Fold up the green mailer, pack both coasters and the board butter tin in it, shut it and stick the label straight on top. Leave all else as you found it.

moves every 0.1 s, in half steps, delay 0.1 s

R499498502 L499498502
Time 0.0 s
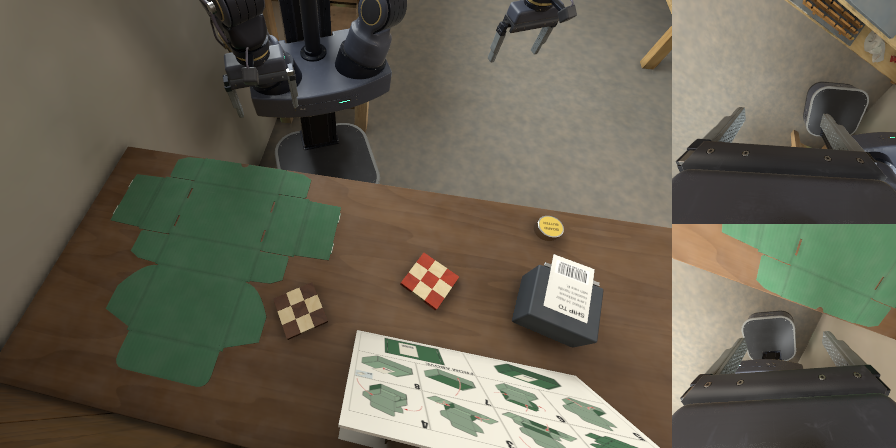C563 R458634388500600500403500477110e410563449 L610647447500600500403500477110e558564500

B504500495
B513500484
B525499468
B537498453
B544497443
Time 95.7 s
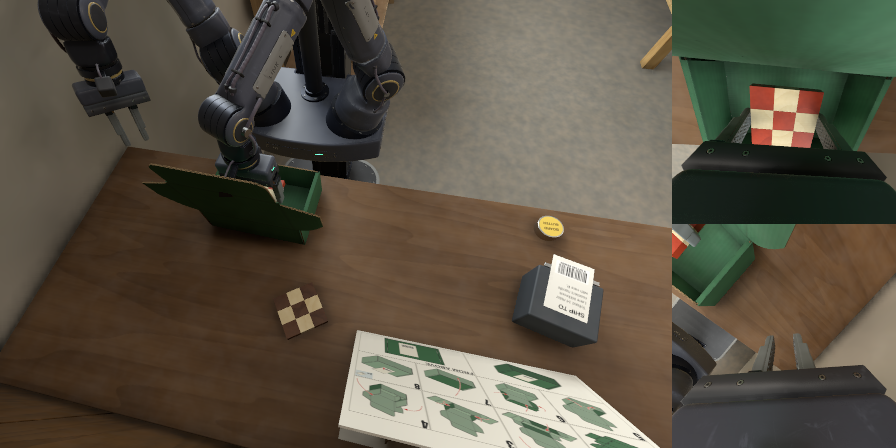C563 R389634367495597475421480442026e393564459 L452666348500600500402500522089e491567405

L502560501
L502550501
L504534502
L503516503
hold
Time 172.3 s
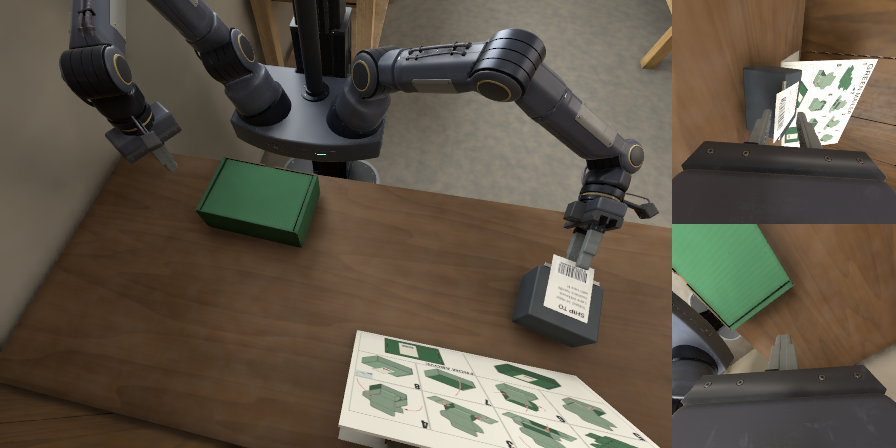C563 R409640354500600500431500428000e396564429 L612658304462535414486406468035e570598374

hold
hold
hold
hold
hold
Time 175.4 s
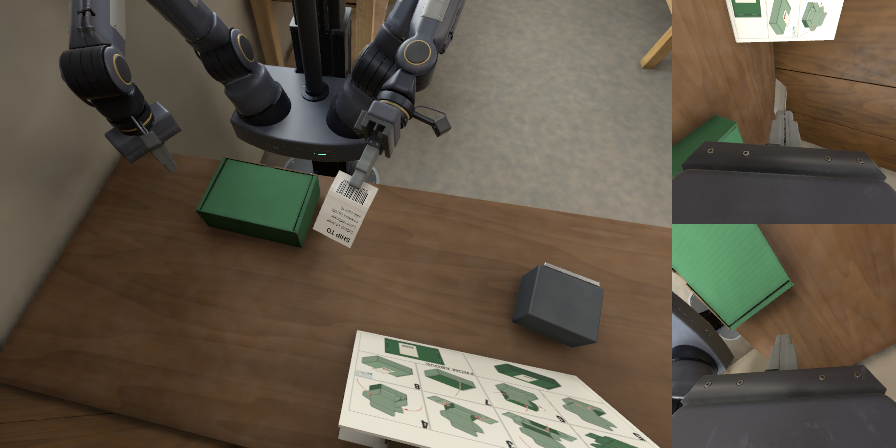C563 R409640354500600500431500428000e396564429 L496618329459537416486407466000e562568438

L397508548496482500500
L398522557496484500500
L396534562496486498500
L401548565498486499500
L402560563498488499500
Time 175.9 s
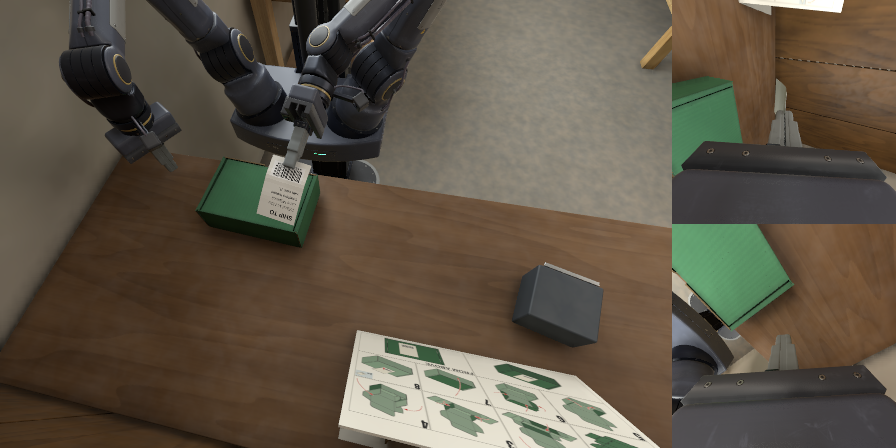C563 R409640354500600500431500428000e396564429 L467626344472535410490406467000e545561418

L407566556498490499500
L420562546498494499500
L436554534498496499500
L459536520
R502498501 L484516508
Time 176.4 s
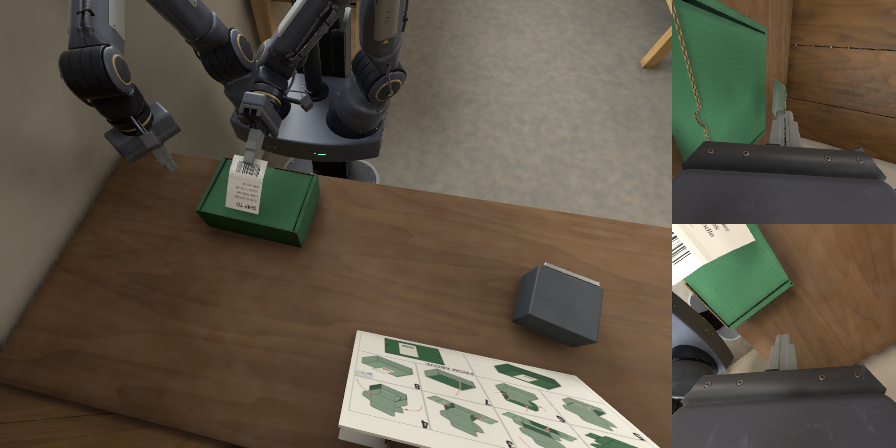C563 R409640354500600500431500428000e396564429 L448640355478534409491406467000e511561405

L499502502
hold
hold
hold
hold
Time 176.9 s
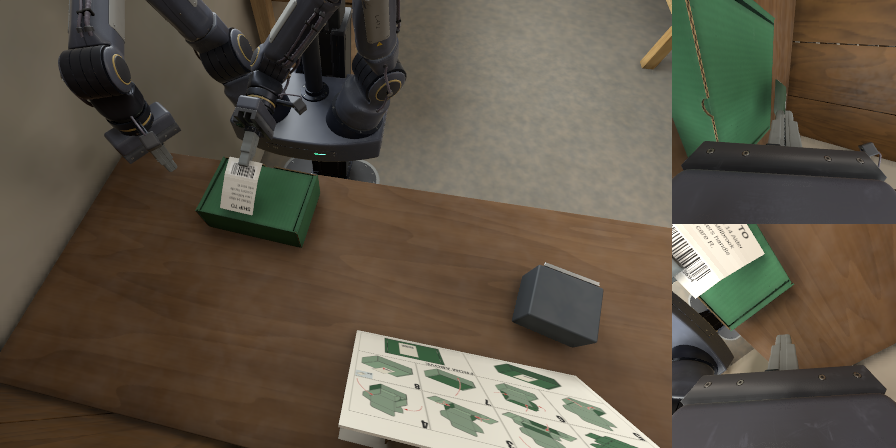C563 R409640354500600500431500428000e396564429 L447641355478534409491406467000e510561405

hold
R504498502 L504500502
hold
hold
R502500501 L502498501
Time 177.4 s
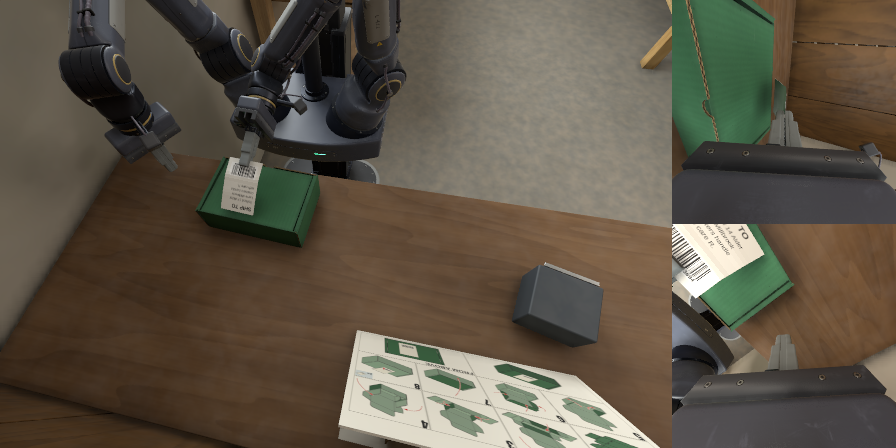C563 R409640354500600500431500428000e396564429 L447642355478534409491406467000e510561405

hold
R509500499 L504500502
R542502487 L504510506501498503500
R581506473 L506522511501496503500
R596508467 L506532516
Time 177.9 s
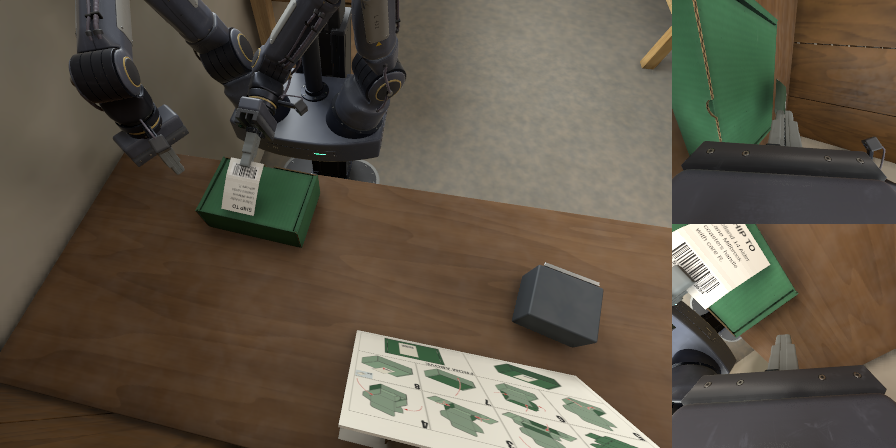C563 R418641351500600501431500428000e398564424 L448644356479534408493406467000e508562404

R596508469498500499500 L506536518
R595514471 L503534519
R593526470 L504534517
R570552478 L504526510
R544572488 L503518508
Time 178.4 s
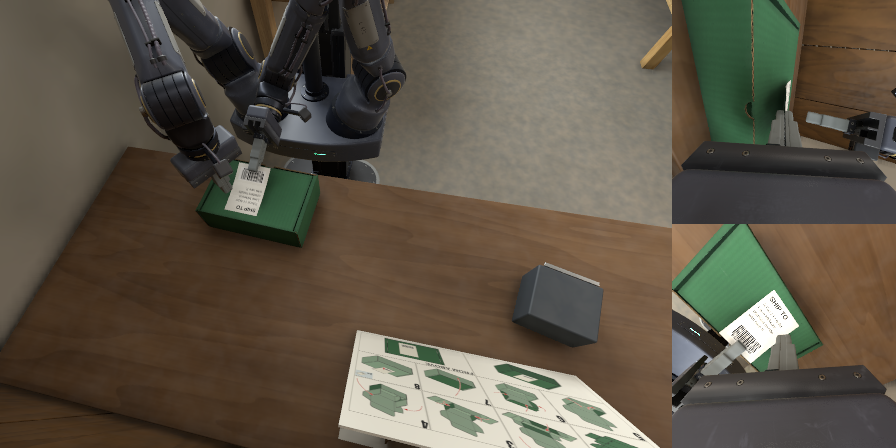C563 R443651342500600500431500428000e408568409 L449654360479534408493406467000e498565402

R519556495
R506528500
R501516503
R499512502
R499510502 L501496503
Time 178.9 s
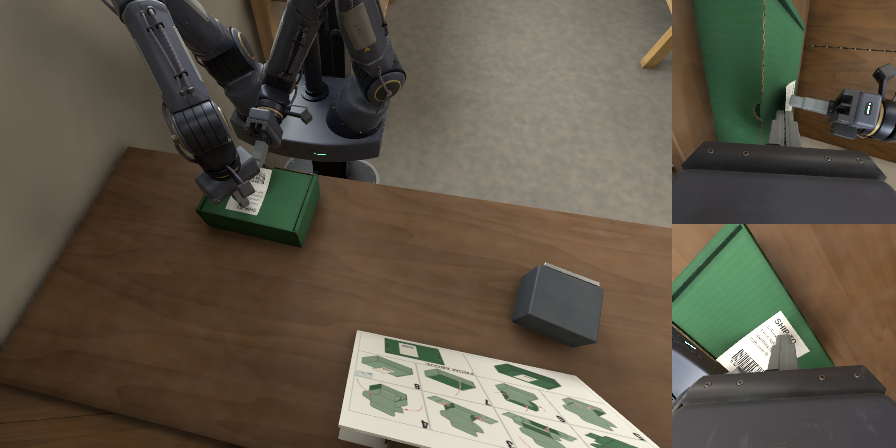C563 R445658342500600500431500428000e409569405 L449654360479534408493406467000e496565402

L501494503
hold
hold
hold
L500496504500500500512
hold
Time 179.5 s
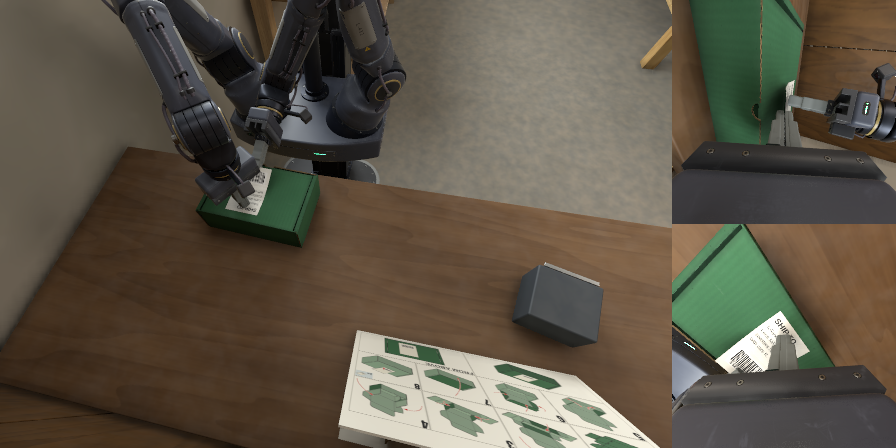C563 R445658342500600499431500428000e409569405 L449654360479534408493406467000e497565402

hold
hold
L502498510504500500500
L505498524512502498500
L509496534517502496500
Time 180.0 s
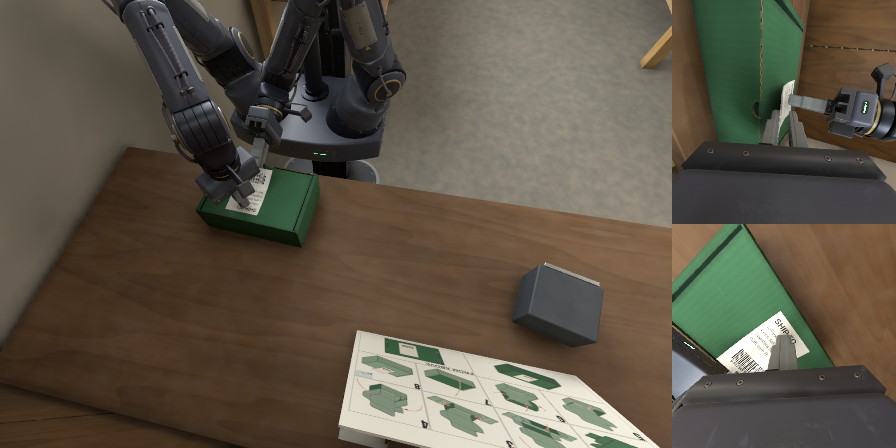C563 R445658342500600499431500428000e409569405 L449653362479538410492407463012e500564403

L510494539518502494500
L524482525512500497500
L555462504507494499500
R499500502 L578452481503492499500
R499488502 L586456467500492500500
